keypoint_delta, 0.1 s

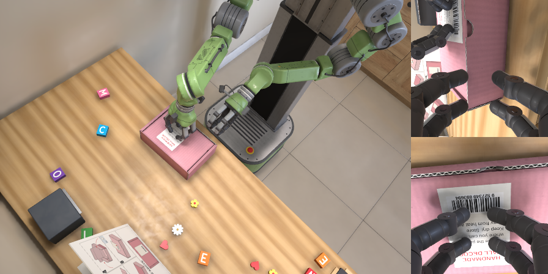R 39 1055 550, -8 99 -8, 71 1 -70, 17, tips 19 -17 146, 18 16 146, -18 17 146, -18 -17 146. L 171 1065 573, -60 50 -62, 35 86 36, 24, tips 18 20 147, 18 -20 146, -18 -20 146, -18 20 147. Base. Camera 1140, 11 89 45, 99 -13 0

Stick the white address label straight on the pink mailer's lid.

R482490482506500486490500504t500506498i500492497m500490497r500509497 L500500500501505501498497498t500501500i500500500m500500500r500500500 B500500500
